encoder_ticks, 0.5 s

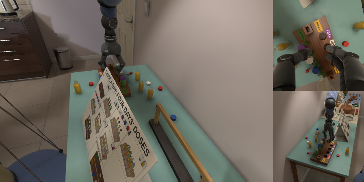R joints 100 25 -114 111 -68 1 44, 673 -56 136, 0 0 -100, -65 76 0, 44, tips 0 -34 177, 15 33 178, -15 33 178. Torso joints 756. Camera 337 -680 543, 51 59 -62, 79 -62 6
3182,2332,748,3313,1269,2058,2551,44,0,-34,177,15,33,178,-15,33,178,756

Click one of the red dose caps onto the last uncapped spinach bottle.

3123,2246,767,3351,1262,1993,2831,44,0,-34,177,15,33,178,-15,33,178,757
